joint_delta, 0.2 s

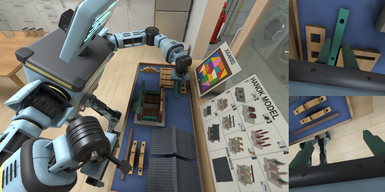R joints 148 73 -92 118 109 -107 49, 402 -363 1030, 0 0 -100, -1 -100 0, 110. L joints 123 37 -97 83 92 -84 -39, 593 231 847, 0 0 -100, -100 -8 0, 26. Torso joints 348. Base. Camera 549 -438 1506, -18 62 -76, 96 27 -1

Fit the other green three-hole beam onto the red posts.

L490499499498493508500499 B500500500
